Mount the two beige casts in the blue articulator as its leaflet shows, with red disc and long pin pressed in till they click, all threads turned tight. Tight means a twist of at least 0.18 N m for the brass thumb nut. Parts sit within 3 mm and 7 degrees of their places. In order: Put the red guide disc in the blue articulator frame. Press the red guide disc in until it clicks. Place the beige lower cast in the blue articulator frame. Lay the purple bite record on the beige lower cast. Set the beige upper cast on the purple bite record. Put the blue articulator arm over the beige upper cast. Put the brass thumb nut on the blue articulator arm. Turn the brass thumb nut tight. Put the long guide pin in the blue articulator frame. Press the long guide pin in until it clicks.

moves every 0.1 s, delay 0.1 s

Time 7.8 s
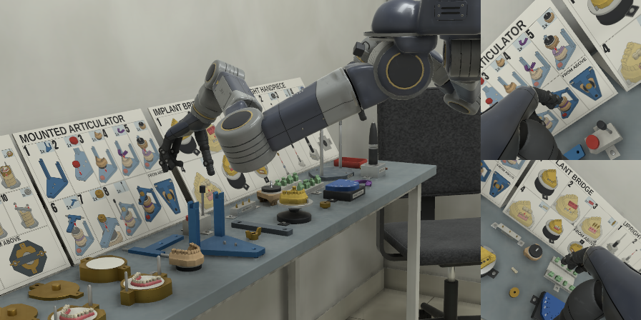C510 R560565748500600500415501552096t515488623i521606624m504606625r487607622l472604602e643554763 L468586693500600500585500447096t515512623i523395624m506394625r489457592l477449598e501554603

Ll500499483
Lt500499500i500501500m500501500r500500496l501500495
L501504499t500491501i500512501m500509500l500500498
L501510499t500489501i500515501m500512500
L501517499t500485501i500513500m500512500l500500499
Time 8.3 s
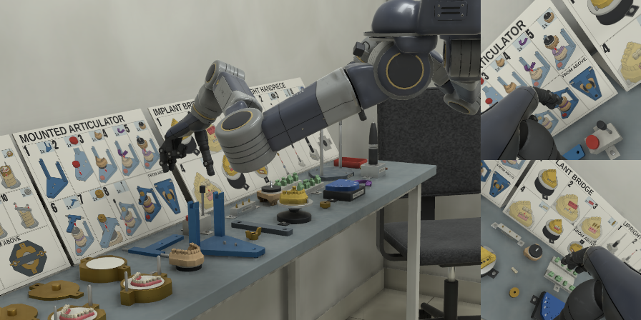C510 R560565748500600500415501552096t515488623i521606624m504606625r487607622l472604602e643554763 L468586693500600500585500447096t515510624i524398625m506396625r490460566l479461560e502555603

L501522499t500487500i500512500m500512500
L500524498t500487500i500512500m500512500
L500525498t500486500i500513500m500512500e506510498
L501523499t500487500i500510500m500512500e505508498
L501518499i500505500m500510500e504507499
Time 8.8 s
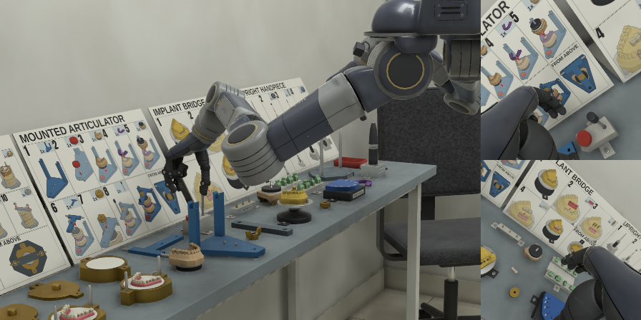C510 R560565748500600500415501552096t515488623i521606624m504606625r487607622l472604602e643554763 L468598693500600500585500447055t515489624i524420625m506416625r490460566l478461560e505561602

L501512499500499500500t500498500i500503500m500505500
Lt500502500i500501500m501500500
Lt500494499i500505499m500503499r500500499l501500499
Lt500498500i500501500m500502500r500501500l501500500
Lt500492499i500504500m500505499r500500499l500500499
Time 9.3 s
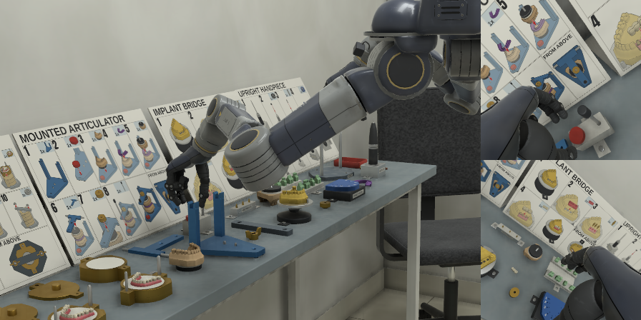C510 R560565748500600500415501552096t515488623i521606624m504606625r487607622l472604602e643554763 L468604693500600500585500448040t515481624i524427625m506425625r490460566l479461560e506563602

L501505499t500502500i500498500m500500501r500500501l500500501
L502515500t500502500i500498500m500499500
L502519500501500501500
L501517500
L500511499500500500500
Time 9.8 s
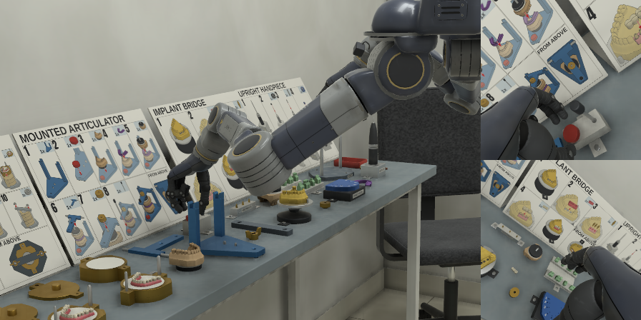C510 R560565748500600500415501552096t515488623i521606624m504606625r487607622l472604602e643554763 L469609693500600500585500448037t515479624i524427625m506427625r490460566l479461560e508565602

L500504499
L501500499
hold
hold
Lt500491500i500509500m500509500
Lt500489500i500511500m500511500
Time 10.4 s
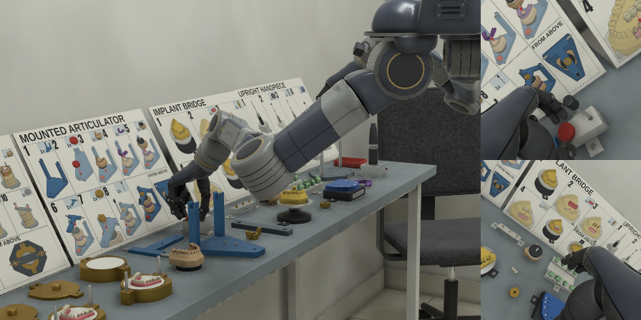C510 R560565748500600500415501552096t515488623i521606624m504606625r487607622l472604602e643554763 L469612693500600500585500448038t515479624i524427625m506427625r490460566l479461560e509567602

Lt500492500i500508500m500508500
Lt500495499i499502499m500502499r500500499l500500499
Lt501489497i499504499m500504498r500500497l501500497
Lt502482494i499508497m500508496
L501493499r500500497
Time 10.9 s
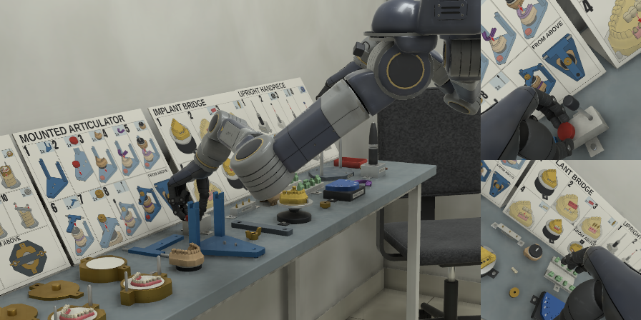C510 R560565748500600500415501552096t515488623i521606624m504606625r487607622l472604602e643554763 L469612693500600500585500448022t515471624i524434625m506434625r490460564l479461558e509567602

L501482499t502483495i499510497m500510496r500500497l501500497e494491500
L502469497t502486496i498509498m500507498e491486498
L505459493t501489497i498508498m500505498r500500497e491484496
L513455484r500500497l500500498e493486489
L522457474t501488497l500500498e497490481
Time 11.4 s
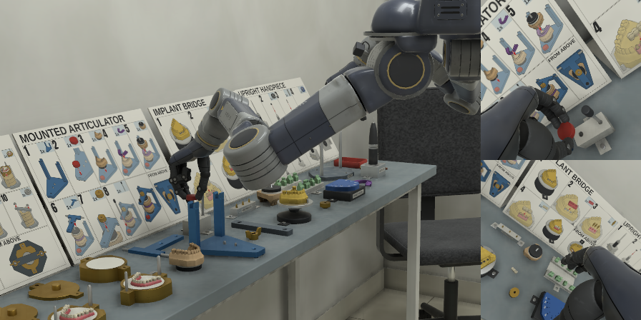C510 R560565748500600500415501552096t515488623i521606624m504606625r487607622l472604602e643554763 L470597691499600500585501448020t515470624i524434625m507435624r490460560l479461555e506562600

L529469465t501485496i499509498m499506498r500499497l500500498e504498473
L534484458t502483495i499510497m499507498l500499498e512506466
L536499455e520513462
L536510455t502482495i498511497m500508498r499499499e527518461
L535521457m500508497l500499499e535521460
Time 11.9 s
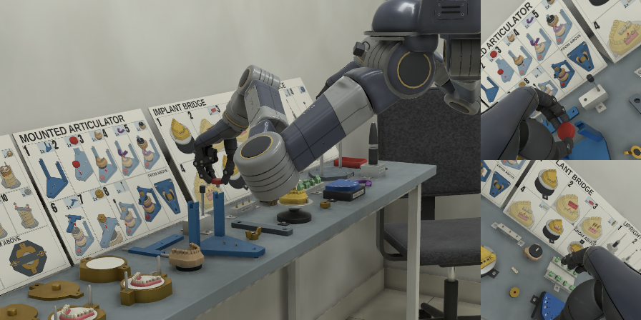C510 R560565748500600500415501552096t515488623i521606624m504606625r487607622l472604602e643554763 L487587670499600501585501448019t515470624i524435625m506436625r490459557l479460552e510563584

L533530460e543521460
L528535466t502482494r500499499l500499499e547518464
L522539473t501485495i499510497m500506497e545512470
L515537483t501487496i499508498m500505498r500498499e533506479
L508532492l500499500
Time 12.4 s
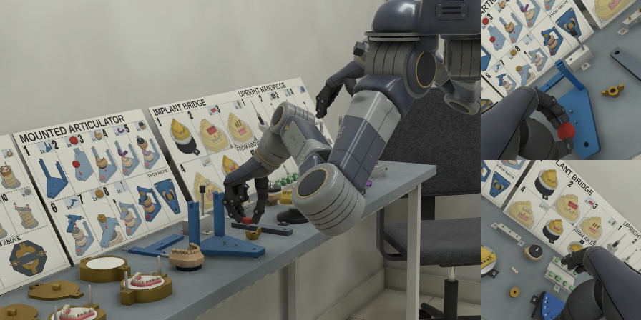C510 R560565748500600500415500552096t515488623i521606624m504606625r487607622l472604602e643554763 L502605652500600501585501448020t515470624i524435625m506436624r490458556l478459551e534573563

L503521497
L501508499
hold
hold
L503501500501500500500
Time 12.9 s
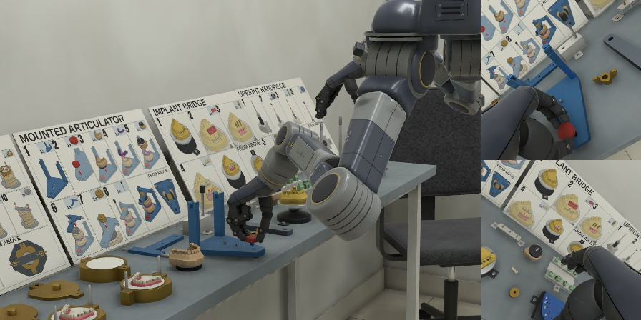C510 R560565748500600500415501552096t515488623i521606624m504606625r487607622l472604602e643554763 L503613651500600500585500448020t515470624i524435625m506436625r490457556l478458551e540574559

L504504501503500500500
L503506501
L502508500
L500507499
L500506499
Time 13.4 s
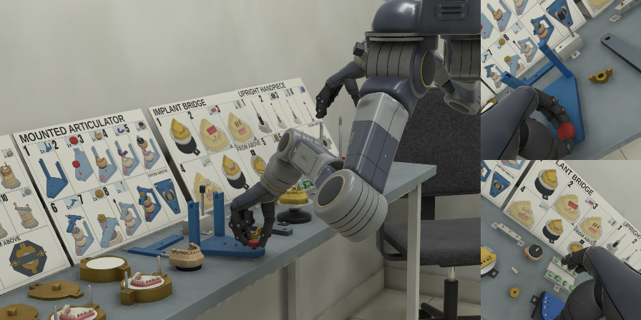C510 R560565748500600500415500552096t515488623i521606624m504606625r487607622l472604602e643554763 L504616651500600503585502448020t515470624i524435625m506436625r490457556l478458551e542574559

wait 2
L501500499t501490497i499506498m500504499
Lt500497500i500502500m500501500
Lt500501500i500499500m500499500
Lt500502500i500498500m500498500
Lt500503500i500497500m500497500
Lt500504500i500496500m500496500
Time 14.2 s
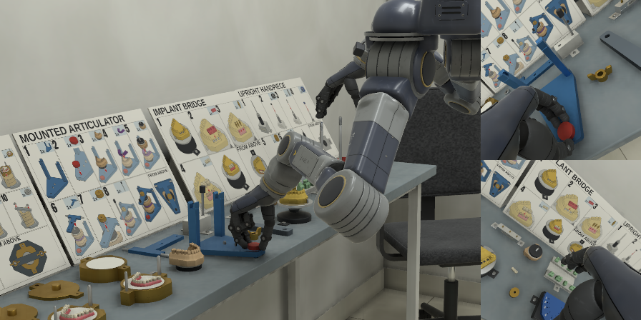C510 R560565748500600500415501552096t515488623i521606624m504606625r487607622l472604602e643554763 L504617651500600503585502448024t515472624i524433626m506434625r490457556l478458551e542574558

Lt500505500i500495500m500495500r500502504l501502503
Lt500504500r500501503l501503504
Lt500503500i500498500r500502507l500501504
Lr500501504l500501502
L501498499i500501500r500500504l500500502
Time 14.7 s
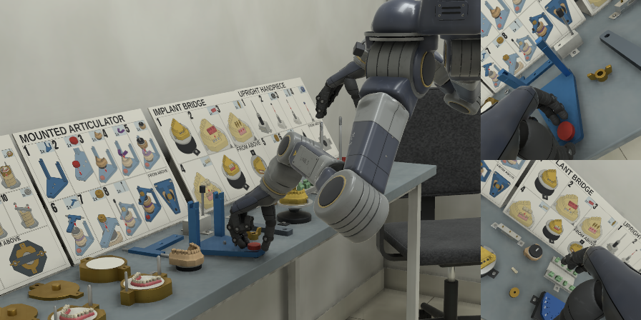C510 R560565748500600500415501552096t515488623i521606624m504606625r487607622l472604602e643554763 L504617651500600503585502448034t515478624i524427626m506428625r490459561l478460555e542574558

L503493498499500501500r500500502
L506488497r500500502l501500502
L511491494498500500500r500500502
L514497492r500500502l500500502
L510502494l500500502
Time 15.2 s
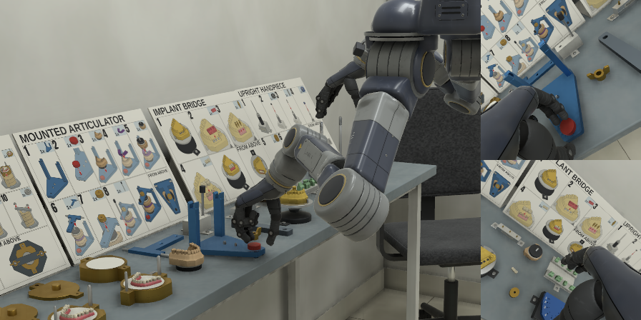C510 R560565748500600500415501552096t515488623i521606624m504606625r487607622l472604602e643554763 L508614649499600501585501448035t515478624i524428626m506428625r490459565l479460557e542574558

L503505498r500501501
L500506499
L500507499
L501509499
L501511498i500498500
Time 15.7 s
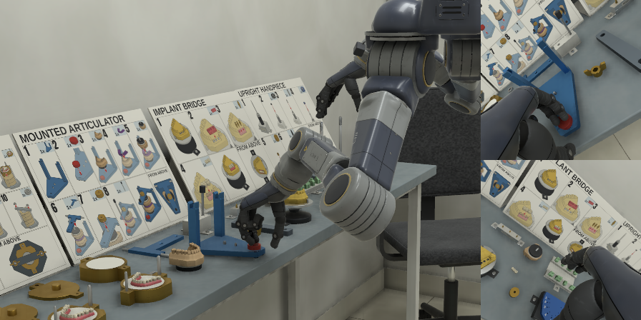C510 R560565748500600500415500552096t515488623i521606624m504606625r487607622l472604602e643554763 L509615649498600502585502448033t515478624i524430625m506429624r490460566l478460559e544573556

Lm501498501
Li500497501m501498502
hold
Lm501497502
Li500496501
L501507499t500505500i500491501m501492502
L501496499t500513500i500481501m501482502
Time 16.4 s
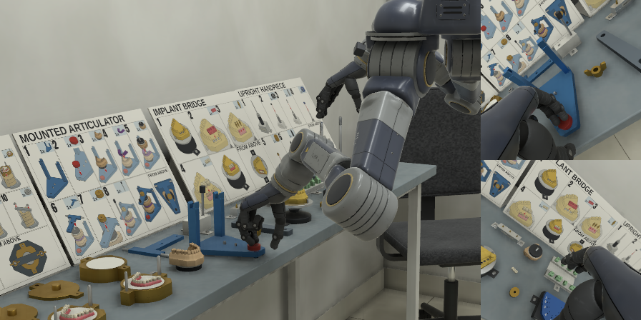C510 R560565748500600500415500552096t515488623i521606624m504606625r487607622l472604602e643554763 L509615649497600502585503448033t515478624i524430625m506429624r490460566l478460559e545573556

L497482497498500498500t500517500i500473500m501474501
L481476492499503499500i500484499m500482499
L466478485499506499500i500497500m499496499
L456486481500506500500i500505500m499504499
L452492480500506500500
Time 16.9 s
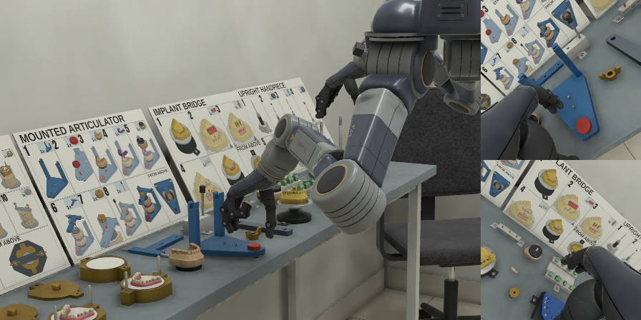C510 R560565748500600500415501552096t515488623i521606624m504606625r487607622l472604602e643554763 L501607645500600500583500444074t515495624i524406625m507406625r490460566l478460559e540568554

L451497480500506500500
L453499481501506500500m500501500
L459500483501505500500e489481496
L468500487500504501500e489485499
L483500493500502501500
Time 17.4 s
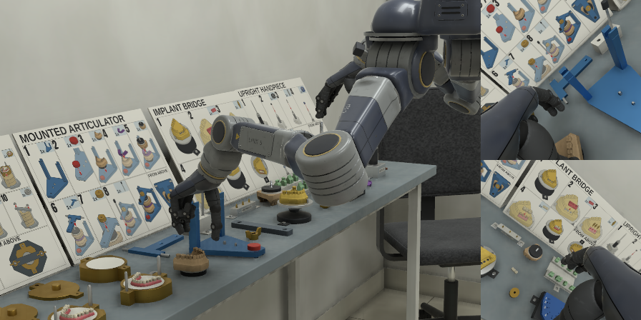C510 R560565748500600500415501552096t515488623i521606624m504606625r487607622l472604602e643554763 L475605635501600500576499435070t515496624i524411625m506410625r490460566l478460559e533556550

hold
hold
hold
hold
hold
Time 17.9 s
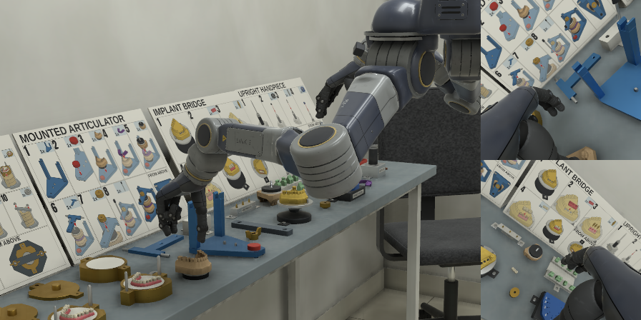C510 R560565748500600500415500552096t515488623i521606624m504606625r487607622l472604602e643554763 L470606633500600500575500434070t515496624i524411625m506410625r490460566l478460559e532554550

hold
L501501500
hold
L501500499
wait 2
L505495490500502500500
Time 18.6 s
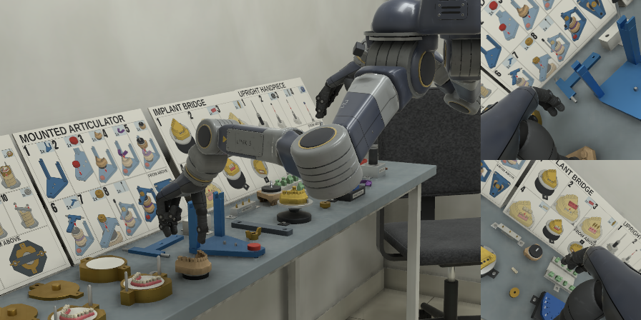C510 R560565748500600500415501552096t515488623i521606624m504606625r487607622l472604602e643554763 L470606633500600500575500434070t515496624i524411625m506410625r490460566l478460559e532554550

L510493479500503500500
L512500473500504500500
L512510474500504500500
L507521483500503500500
L503528494e507509501
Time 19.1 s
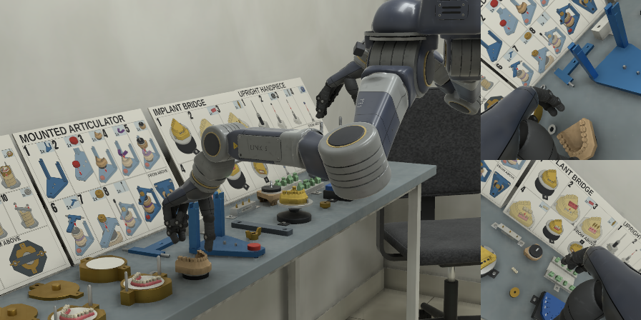C510 R560565747500600500415500552096t515488623i521606624m504606625r487607622l472604602e643554763 L475608622500600500571500429070t515496624i524411625m506410625r490460566l478460559e542553544

L501525499
L500517500
L501508500
hold
hold
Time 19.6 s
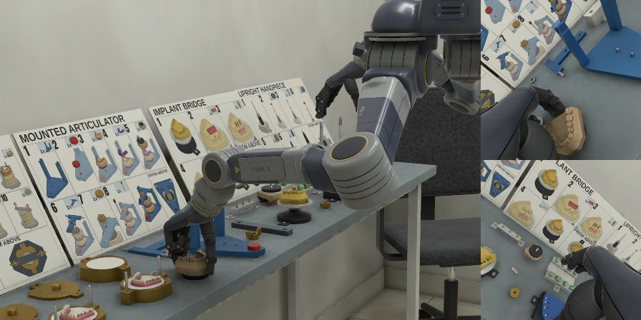C510 R560565748500600500415501552096t515488623i521606624m504606625r487607622l472604602e643554763 L475618622500600500570500429070t515496624i524411625m506410625r490460566l478460559e544557545

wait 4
L500499499
hold
hold
L501499500
hold
Lt500491500i500509500m500508500
Lt500496500i500502500m500502500
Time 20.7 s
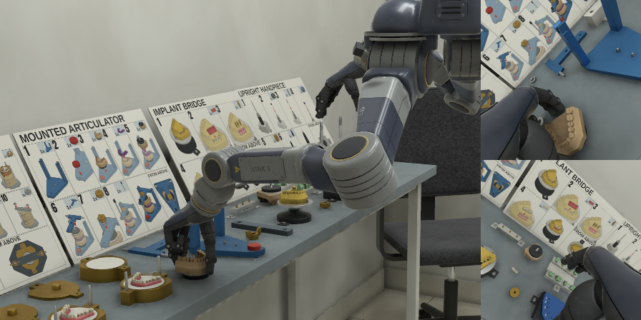C510 R560565748500600500415501552096t515488623i521606624m504606625r487607622l472604602e643554763 L475617621500600500570500429070t515496624i524411625m506410625r490460566l478460559e544557545

Lt501489500i500505500m500505500r500500498l501500499
Lt500496500i500505500m500505500r501500500l501500501
Lt500496500i500505500m500505500r500500501
Lt500503500i500501500m500501500r500500501
Lt501491500i500503500m500502500r499500499l500500499
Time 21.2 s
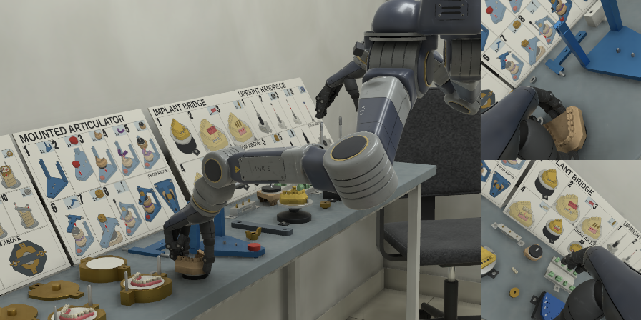C510 R560565748500600500415501552096t515488623i521606624m504606625r487607622l472604602e643554763 L475617621500600500570500429056t515488624i524418625m506418625r490460566l479461560e544557545

Lt501481498i499507500m500506499r500500497l500500497
Lt502475496i499511499m500510498
Lr500500497l501500497
L501494500t502477495i499514498m500512497r500500497
L501483501500499500500r500500497l501500498
L503470505500498500500r500500497l500500498
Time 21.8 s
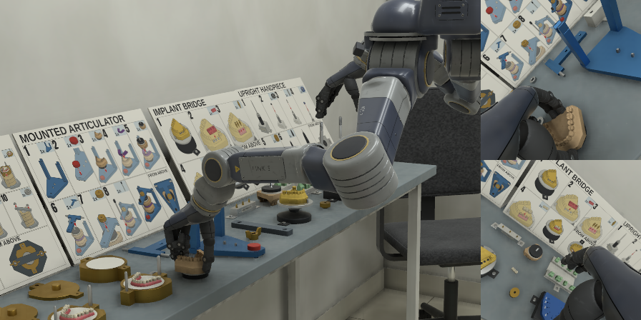C510 R560565748500600500415501552096t515488623i521606624m504606625r487607622l472604602e643554763 L475617621500600500570500429053t515485624i524418625m506418625r490460562l479460556e544557544

L507459513500496500500i499512499m499511498r500500497l500500498
L511456523500495500500e482486502
L515458534500495500500t501478497r500499497l500499498e472488509
L519465544500495500500t501479497i499511499m500510499l500499498e464494518
L522475550500494500500t501480497e458499527
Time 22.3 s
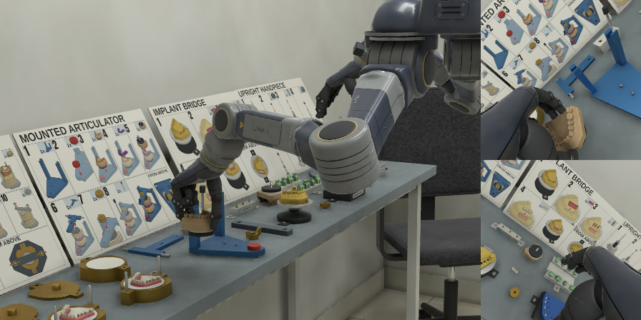C510 R560565747500600500415500552096t515488623i521606624m504606625r487607622l472604602e643554763 L479596631500600500575500434052t515486624i523418625m506418625r490460558l479460553e536551545

L523488551500494500500t501481497i500510499m500509499r499499499l500499499e457504536
L523504551501494500500t501482497l500499499e462512542
L518521540501494500500i500509499m500508498r499498499e476519537
L510538520500494500500t501483497i499509499e496523522
L504542506500495500500e508522508
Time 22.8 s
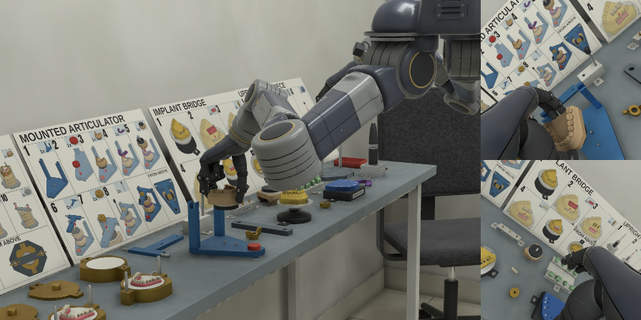C510 R560565748500600500415501552096t515488623i521606624m504606625r487607622l472604602e643554763 L490594658500600500582500443053t515486624i524418625m506418625r490458556l478458551e517555564

L503535500t501482497i499510499m500509498
L502522499500499500500t501479497m500510498
L500508499t501478496i499511499
L500501499
hold
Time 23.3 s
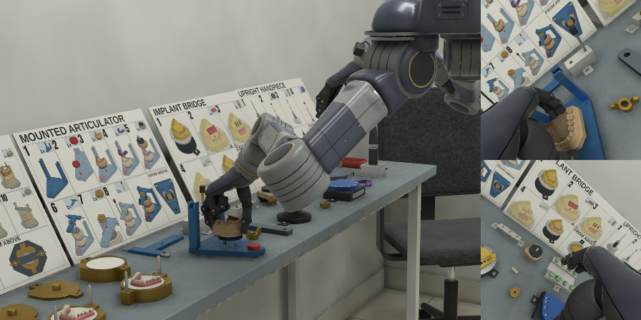C510 R560565748500600500415500552096t515488623i521606624m504606625r487607622l472604602e643554763 L491610659500600500585500447053t515486624i524419625m507419625r490458556l478458551e520563567

hold
L501501498
L500503497501499500500t501479497
L500505498
L501507499500500500500
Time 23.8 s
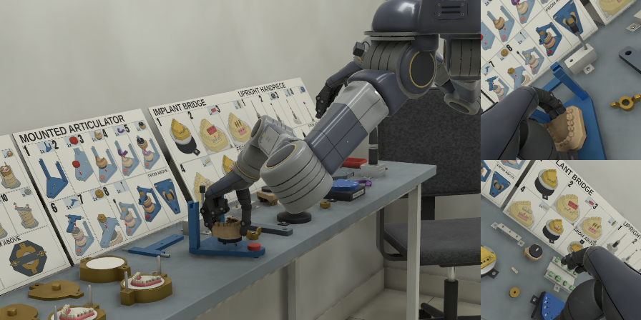C510 R560565748500600500415501552096t515488623i521606624m504606625r487607622l472604602e643554763 L491611659500600500585500448053t515486624i524419625m507418625r490458556l478458551e521564566

L501507499t502480497i499510499m499509498
L501505499t502481497
hold
hold
Lt501480497
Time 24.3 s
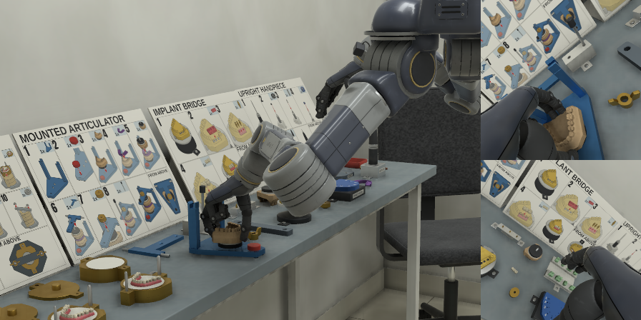C510 R560565748500600500415500552096t515488623i521606624m504606625r487607622l472604602e643554763 L491614659500600500585500448053t515486624i523419625m506419625r490458556l478458551e523565566

Ri499500500m500493500r500499500
Ri497500500m500467494r500480501l501492504
Ri495500500m501444473r501448487l503463506
Ri495500500m502448457r502437457l507439486
Rm501471460r502457447l506445457
Rm501491478r502485460l504473453
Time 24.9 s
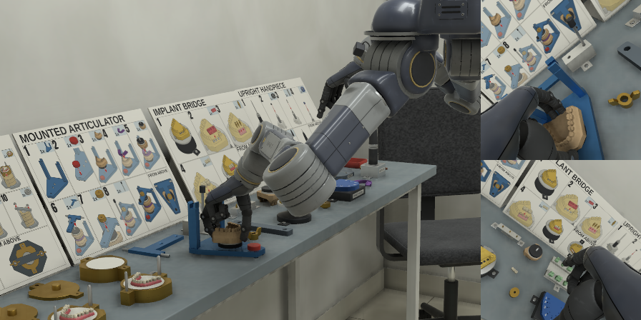C510 R560565748500600500415501552073t515488623i516605624m505547592r489545595l476552601e643554763 L491614659500600500585500448053t515486624i523419625m506419625r490458556l478458551e523565566

Rm501497492r501498486l501496471
Rm500500494r500500498l500501493
Rr500500497l501500497
Rm500501497
Rr500500498
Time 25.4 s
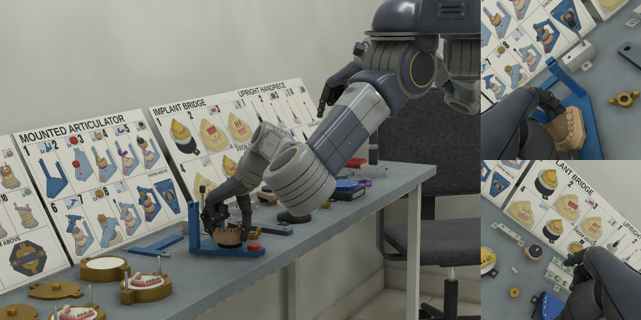C510 R560565748500600500415500552072t515488623i515605624m506544574r490540568l479539561e643554763 L491614659500600500585500448053t515486624i523419625m506419625r490458556l478458551e523565566

Rr500500499
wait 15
Lt500479497
hold
hold
hold
hold
Li500511499m500510498
hold
hold
hold
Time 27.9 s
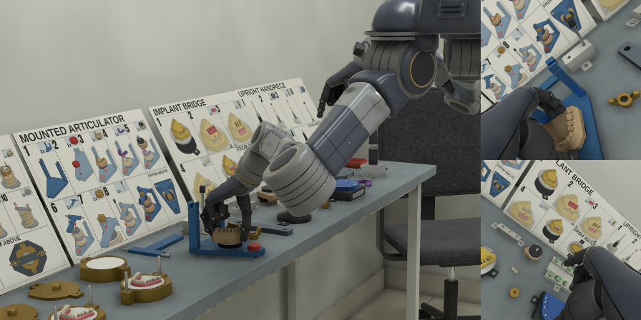C510 R560565748500600500415501552072t515488623i515605624m506544574r490540566l479539559e643554763 L491614659500600500585500448053t515486624i524419625m506419625r490458556l478458551e523565566

R506505512500495500500t500508502i500486502 L500501499t500489499i499505500m500505500
R512512526500490500500t500512501i500483498 Lt500499500i499500500m500501500
R517518537500487500500t500511501i500485496 Lt500501500i500498500m500498500
R518521543500484500500t500510498i500488486 L500498499t500503500i500497500m500497500
R519523545500483500500t500509494i501488485e525513479 L500484499t500503500i500496500m500496500
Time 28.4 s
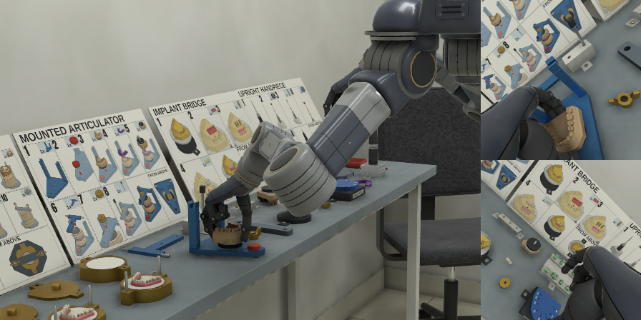C510 R565571760501600499408501538051t515499624i515587621m506544574r490540566l479539559e653560756 L491614659500600500585500448056t515488624i524417625m506417625r490458556l478458551e523565566

R519524545501483501500t500512486i501489488e517508484 L500467500t500507500i500494500m500494500r500501502l500501501
R519525544501483501500t500511484i501490495e509506490 L501454499i500496500m500496500r501503503l500501503e483479501
R519527544501483500500t501511488i501491499e502502497 L500449496500501500500t500504500m500498500r500502506l500501503e484475499
R519528543501483500500t501512494i501495500e497499503 L495456480500502500500r500501504l501502506
R518529542501482500500t501511498i500496500e493497507 L489468462500502500500r500500503l500500503
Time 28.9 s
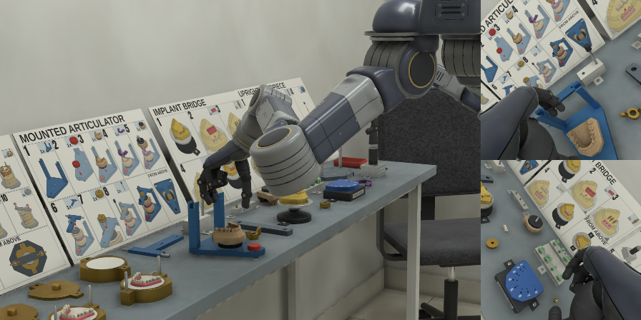C510 R576586786500600499400500506025t516517608i517570608m506544574r490540566l479539559e661565749 L491593657500600500585500447068t515495625i524411625m506411625r490460560l478460554e517557565

R518531540501482500500t500504499i500498500e488495511 L486479450500502500500r500500502l500500503
R517533538501483500500i500498500e484493514 L484487446r500500502l500500502
R516537536501483500500t500499500e480492516 L484491445500502500500r500500502
R514540532501483500500t501503500 L484493446r500500502
R510538522501486500500t501500500i500499500 L483494446500501500500r500500502l501500501
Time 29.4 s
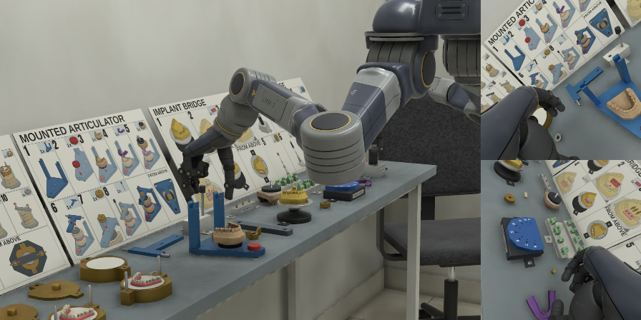C510 R585605807500600499404500473017t517524606i517567608m506544574r490540566l479539559e654562755 L482584629500600500583500444069t515495624i524411625m506411625r490460564l478461558e534548546

R506532512501489500500t501503499i501496499m500500499r500501499l500500499 L483495445500502500500
R503518504501494500500t500502500i500499500m500500501r500501500l500501500 L484496444
Rt500503499i501497499m500500499r500500499 L484497445500501500500e524496492
Rt500501500i500502500m500500501r500500501l500500501 L484498445500502500500e518495494
L484498446
